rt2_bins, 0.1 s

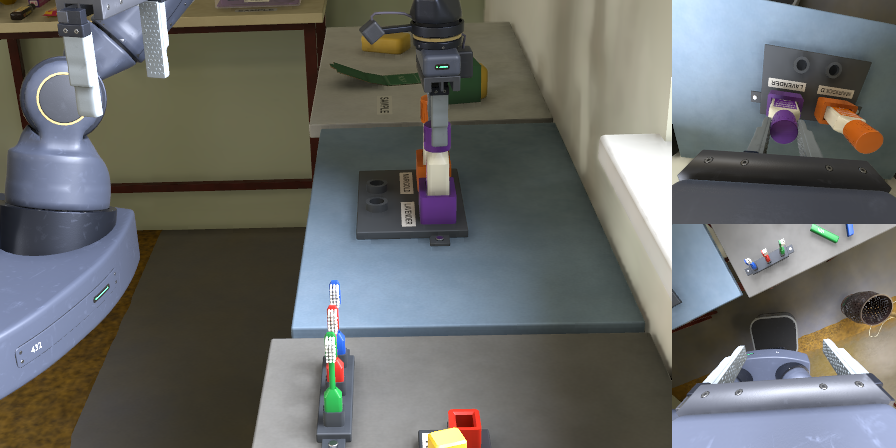R 376 -127 341, 0 0 -100, 0 -100 0, 110. L 536 366 134, 0 0 -100, -38 93 0, 35. Camera 906 -938 625, -34 84 -42, 93 35 -4

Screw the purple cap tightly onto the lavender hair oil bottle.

0 128 128 128 128 128 128 0 128 128 128 128 129 117 180
